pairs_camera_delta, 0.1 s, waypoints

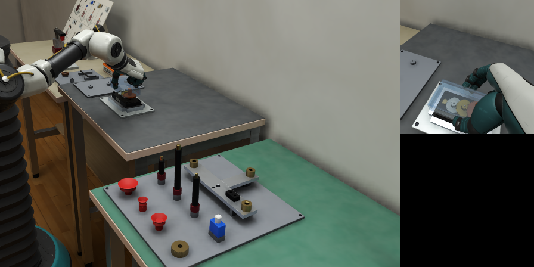R -246 -162 1428, -32 59 74, 83 -21 52, 51, tips 15 14 124, 23 80 125, 6 80 125, -10 43 56, -22 42 51. Base. Camera 567, 5 -90 -44

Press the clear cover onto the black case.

position x=+1 y=+1 z=+0 rotation rx=+0.0 ry=+0.0 rz=-0.1 grip=-16 thumb thumb_x=+2 thumb_y=+28 thumb_z=-7 index index_x=-1 index_y=-13 index_z=-2 middle middle_x=+0 middle_y=-15 middle_z=-4 ring ring_x=+0 ring_y=+0 ring_z=+0 little little_x=+1 little_y=+0 little_z=+0 | base forward=+0 left=+0 turn_left=+0.0
